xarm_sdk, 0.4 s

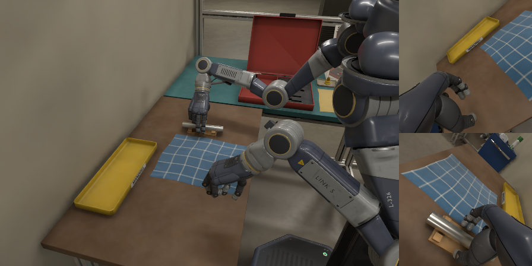R 544 -125 879, 0 0 -100, -16 99 0, 48, tips 15 15 125, 24 78 126, 6 78 125, -10 40 66, -21 39 60. L 330 276 971, 0 0 -100, -100 -8 0, 35, tips 15 -22 124, 24 -72 125, 7 -72 125, -10 -40 66, -21 -39 60. Base. Camera 207 768 1508, 30 -76 -57, -93 -37 0
right.set_servo_cartesian([544.3, -124.7, 879.3, -179.9, 0.0, -170.6])
right.set_gripper_position(423)
right.move_thumb(15.2, 15.4, 124.6)
right.move_index(23.7, 78.4, 125.7)
right.move_middle(5.8, 77.9, 125.3)
right.move_ring(-9.6, 40.0, 66.1)
right.move_little(-21.4, 38.9, 59.8)
left.set_servo_cartesian([329.8, 276.4, 971.2, 179.9, 0.0, -85.2])
left.set_gripper_position(309)
left.move_thumb(15.0, -21.9, 124.3)
left.move_index(23.8, -71.7, 125.2)
left.move_middle(6.8, -72.0, 125.3)
left.move_ring(-10.0, -39.7, 66.1)
left.move_little(-21.0, -38.9, 59.7)
base.move(0.0, 0.0, 0.0)

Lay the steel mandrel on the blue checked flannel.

right.set_servo_cartesian([544.4, -124.7, 879.4, -179.9, 0.0, -170.6])
right.set_gripper_position(282)
right.move_thumb(15.2, 23.6, 124.6)
right.move_index(23.7, 67.9, 125.7)
right.move_middle(5.8, 69.2, 125.3)
right.move_ring(-9.6, 39.8, 66.6)
right.move_little(-21.2, 38.9, 60.1)
left.set_servo_cartesian([329.9, 276.4, 971.2, 179.9, 0.1, -85.2])
left.set_gripper_position(307)
left.move_thumb(15.3, -22.1, 124.3)
left.move_index(23.8, -71.4, 125.7)
left.move_middle(6.8, -71.9, 125.4)
left.move_ring(-10.1, -39.8, 65.8)
left.move_little(-21.3, -38.7, 60.2)
base.move(-0.2, 0.0, 0.0)
